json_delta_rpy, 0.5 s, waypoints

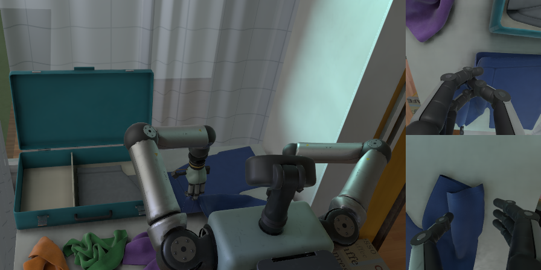R 456 -288 70, -1 0 -100, -100 -1 1, 76, tips 0 -48 145, 23 45 147, 0 46 147, -23 46 147. L 530 49 145, 0 -1 -100, 100 1 0, 0, tips 0 -2 140, 23 8 140, 0 -16 149, -23 8 141. Base. Camera -599 484 1320, 75 -29 -59, -27 -95 13

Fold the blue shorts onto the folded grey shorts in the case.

{"right": {"position": {"x": 12.4, "y": 12.8, "z": -1.2}, "rotation": {"roll": -0.1, "pitch": -7.4, "yaw": 0.0}, "thumb": {"thumb_x": 0.0, "thumb_y": 0.1, "thumb_z": 0.1}, "index": {"index_x": 0.0, "index_y": 0.1, "index_z": -0.1}, "middle": {"middle_x": 0.0, "middle_y": 0.1, "middle_z": -0.1}, "ring": {"ring_x": 0.0, "ring_y": 0.3, "ring_z": -0.4}}, "left": {"position": {"x": 0.0, "y": 0.0, "z": 0.1}, "thumb": {"thumb_x": 0.0, "thumb_y": -15.5, "thumb_z": -10.3}, "index": {"index_x": 0.0, "index_y": -0.6, "index_z": -0.1}, "middle": {"middle_x": 0.0, "middle_y": 25.3, "middle_z": -10.6}, "ring": {"ring_x": 0.0, "ring_y": 0.1, "ring_z": 0.0}}, "base": {"forward": 0.1, "left": -0.2, "turn_left": 0.0}}
